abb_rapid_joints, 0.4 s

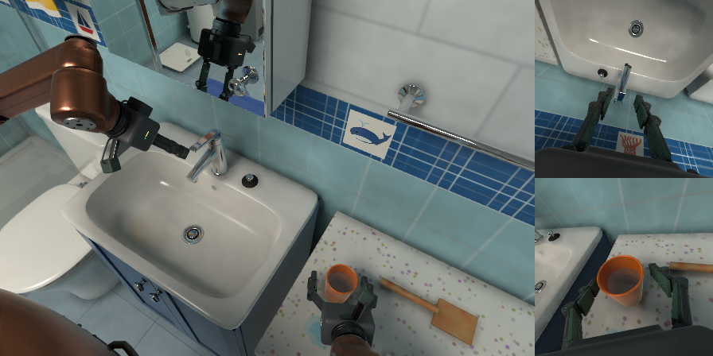R joints 4 41 -5 112 -131 49 -7, 585 -245 50, 74 35 -57, 42 -91 0, 105. L joints 62 60 -32 116 -117 100 -124, 575 200 270, 52 0 -86, 0 100 0, 48. Torso joints 398. Camera 228 -275 857, 52 33 -79, 53 -85 -1
T_ROB_R: MoveAbsJ [4.2,41.2,-5.1,111.8,-131.4,48.7,-7.0], vmax, fine, tool0;
T_ROB_R: g_MoveTo 104.8;
T_ROB_L: MoveAbsJ [62.0,59.5,-32.5,116.4,-117.3,99.8,-123.6], vmax, fine, tool0;
T_ROB_L: g_MoveTo 47.9;
Set_torso [397.5];

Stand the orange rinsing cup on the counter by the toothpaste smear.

T_ROB_R: MoveAbsJ [-0.1,45.2,-0.1,119.3,-128.3,51.8,-4.5], vmax, fine, tool0;
